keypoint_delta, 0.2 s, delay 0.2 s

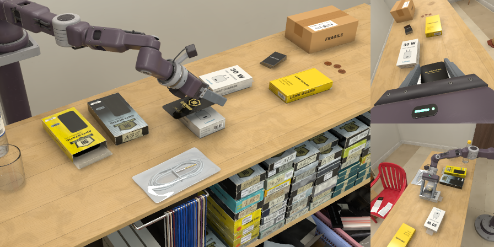R 68 792 1184, 64 64 43, 55 1 -83, 72. Camera 867, -1 60 80, 100 1 0

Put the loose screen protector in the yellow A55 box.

R481500486524501478499499484
